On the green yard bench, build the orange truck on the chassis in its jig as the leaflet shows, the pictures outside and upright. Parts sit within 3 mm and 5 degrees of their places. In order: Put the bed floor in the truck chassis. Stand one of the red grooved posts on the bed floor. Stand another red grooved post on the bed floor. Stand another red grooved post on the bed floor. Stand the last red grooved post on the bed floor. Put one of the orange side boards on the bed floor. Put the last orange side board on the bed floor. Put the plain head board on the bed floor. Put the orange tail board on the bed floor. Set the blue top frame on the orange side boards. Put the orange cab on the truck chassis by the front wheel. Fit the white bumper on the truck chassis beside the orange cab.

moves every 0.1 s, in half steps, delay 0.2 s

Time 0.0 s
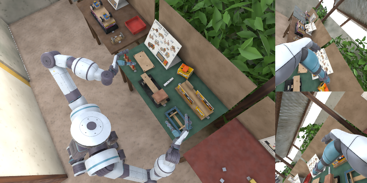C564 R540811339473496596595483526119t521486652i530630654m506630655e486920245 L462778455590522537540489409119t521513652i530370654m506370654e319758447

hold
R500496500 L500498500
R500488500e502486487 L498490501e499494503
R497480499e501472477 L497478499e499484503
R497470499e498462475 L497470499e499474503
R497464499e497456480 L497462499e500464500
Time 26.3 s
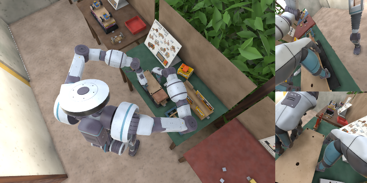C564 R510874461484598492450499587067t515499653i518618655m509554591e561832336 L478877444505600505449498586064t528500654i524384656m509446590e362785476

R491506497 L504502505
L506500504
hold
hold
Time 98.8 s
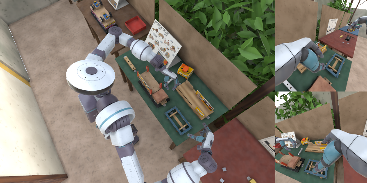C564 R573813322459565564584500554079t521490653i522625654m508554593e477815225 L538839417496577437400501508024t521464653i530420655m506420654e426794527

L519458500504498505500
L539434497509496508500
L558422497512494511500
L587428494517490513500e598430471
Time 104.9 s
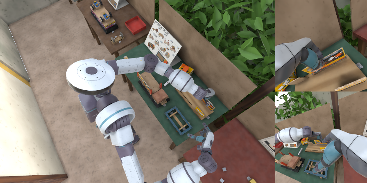C564 R573813322459565564584500554079t521490653i522625654m508554593e477815225 L615868404500600502416501446000t521452652i530434654m505433654e498796454

L454434526501542502500e466466600
L443442530498550501500e452472609
L436452534498552501500e444476610
L434462535498554501500e442480602
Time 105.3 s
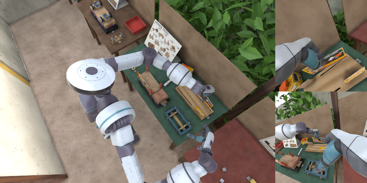C564 R573813322459565564584500554079t521490653i522625654m508554593e477815225 L607853409501600503404501472000t521452652i530434654m505433654e492789473

L434472535499554503500e438484593
L436472536499552503500e440482584
L436472534496550501500e441482575
L438480534496550501500
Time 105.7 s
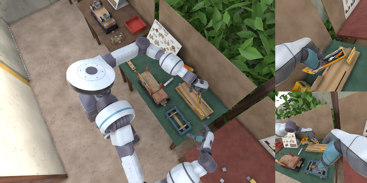C564 R573813322459565564584500554079t521490653i522625654m508554593e477815225 L593846416501600502400501510000t521452652i530434654m505433654e480785492

L443478532498548501500
L447482531499544503500
L450484527497542503500
L452484527497540503500
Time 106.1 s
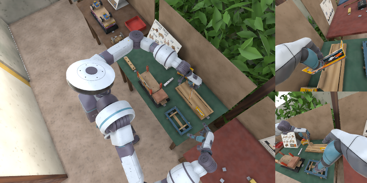C564 R573813323459565564584500554079t521490653i522625654m508554593e477815225 L582842421502600501408501539000t521452652i530434654m505433654e469782504

L453484524498540501500
L454486526498540501500
L452486527499540503500
L450484527499542503500e471502520
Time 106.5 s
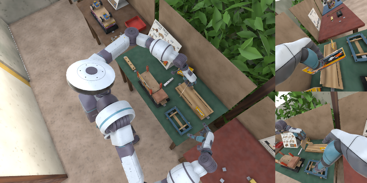C564 R573813322459565564584500554079t521490653i522625654m508554593e477815225 L572839426501600500423501564000t521452652i530434654m505433654e461782511

L448484528499544503500e472502518
L444484529497548503500e474506517
L441482531497550503500
L439482533499552503500t501485495
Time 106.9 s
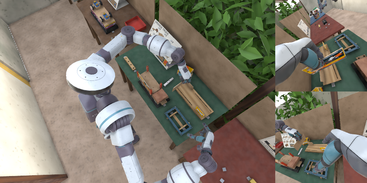C564 R573813322459565564584500554079t521490653i522625654m508554593e477815225 L561835432500600498447502585000t521452652i530434654m505433654e455783516

L439478533499552503500
L439480531497552505500
L438482534497552505500e491496505
L438482534499554504500e493490504
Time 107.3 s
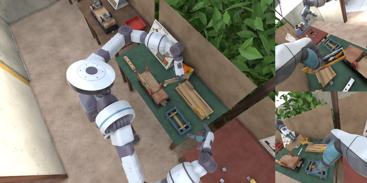C564 R573813322459565564584500554079t521490653i522625654m508554593e477815225 L546830439499600496486504599000t521452653i530434654m505433654e450785518

L438480534499554503500e495490504
L437482532499554504500e497492505
L435482532499552504500e496492506
L435480532499552504500e494490506
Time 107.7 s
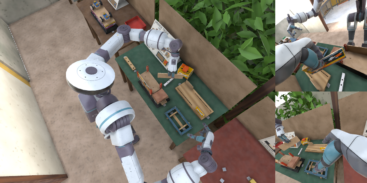C564 R573813322459565564584500554079t521490653i522625654m508554593e477815225 L533826446496600495524506597000t521452653i530434654m505433654e448783520

L434482535499552504500e491488505
L431486534499554504500e489492506
L430496536499554504500e484486510
L430510536499552504500e482468515
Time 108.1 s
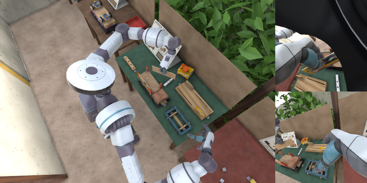C564 R573813322459565564584500554079t521490653i522625654m508554593e477815225 L521822453494600495554507584000t521452653i530434654m505433654e445781522

L439528531499548504500e484454516
L453544524499542504500e493454511
L472550516499526504500e499466504
L489542506e500486500
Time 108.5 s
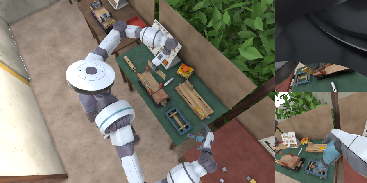C564 R573813322459565564584500554079t521490653i522625654m508554593e477815225 L507825460491600496580509560000t521452653i530434654m505433654e441774525

L498524501
hold
hold
hold
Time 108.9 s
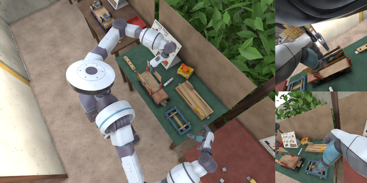C564 R573813322459565564584500554079t521490653i522625654m508554593e477815225 L505833461489599496584511554000t521452653i530434654m505433654e441773525

hold
hold
L501504502
L499510503
L497512503498502501500
